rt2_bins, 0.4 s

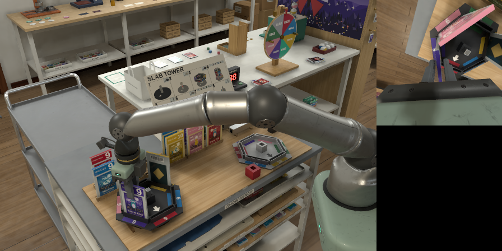R 684 126 1019, 0 0 -100, -25 -97 0, 19. Base. Camera 389 890 1741, 14 -84 -53, -99 -15 -2

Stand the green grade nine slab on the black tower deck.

0 128 128 162 128 128 128 186 128 128 128
